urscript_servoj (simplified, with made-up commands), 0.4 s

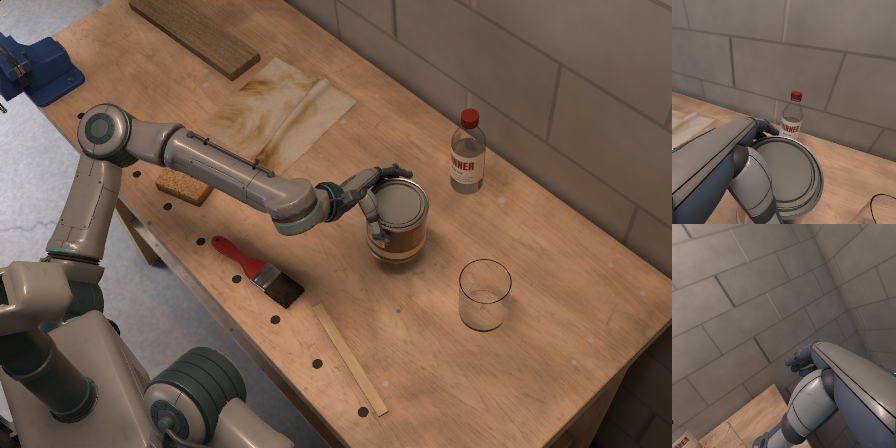R joints 154 -12 -62 126 -99 108 94, 479 -375 250, 59 75 -30, 80 -58 15, 93, tips 15 -10 122, 21 103 119, 4 105 123, -13 105 119, -28 101 98. L joints 125 43 66 110 36 77 -61, 639 93 160, 54 -47 -70, -66 -75 0, 93, tips -7 10 115, 21 -115 112, 2 -103 121, -15 -103 118, -29 -112 91. Torso joints 718. Camera 265 -585 1253, 20 54 -82, 87 -48 -11
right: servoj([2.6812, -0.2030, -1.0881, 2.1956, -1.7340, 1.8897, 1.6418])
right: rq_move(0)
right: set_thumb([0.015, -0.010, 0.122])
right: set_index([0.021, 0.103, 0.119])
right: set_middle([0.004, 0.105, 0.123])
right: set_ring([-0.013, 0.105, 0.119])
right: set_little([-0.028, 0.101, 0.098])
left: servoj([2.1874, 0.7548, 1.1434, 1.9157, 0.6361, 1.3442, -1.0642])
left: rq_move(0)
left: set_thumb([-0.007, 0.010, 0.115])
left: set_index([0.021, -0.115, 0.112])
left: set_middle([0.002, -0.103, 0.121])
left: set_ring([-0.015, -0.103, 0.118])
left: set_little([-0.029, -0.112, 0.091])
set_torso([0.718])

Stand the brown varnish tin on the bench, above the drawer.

right: servoj([2.6832, -0.2027, -1.0888, 2.1974, -1.7358, 1.8907, 1.6399])
left: servoj([2.1715, 0.6500, 1.1797, 2.0205, 0.6211, 1.3310, -0.9721])
left: rq_move(11)
left: set_thumb([-0.010, -0.010, 0.116])
left: set_middle([0.004, -0.079, 0.121])
left: set_ring([-0.013, -0.081, 0.121])
left: set_little([-0.028, -0.112, 0.091])
